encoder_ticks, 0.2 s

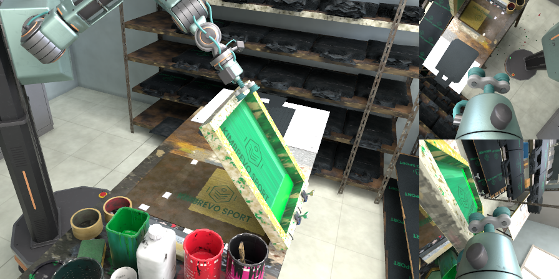R joints 128 0 -63 92 -34 -2 123, 583 -634 393, 49 -48 -73, 51 -52 69, 40. L joints 150 24 71 89 54 -62 67, 458 43 625, 2 -49 -87, -90 37 -23, 40. Torso joints 743. Camera 155 -1394 787, 33 78 -53, 93 -36 4
3501,2052,1335,3091,1666,2026,3451,40,3756,2317,2856,3059,2666,1341,2812,40,743

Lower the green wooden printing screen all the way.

3502,2050,1334,3098,1665,2030,3449,40,3756,2318,2857,3060,2667,1341,2813,40,743
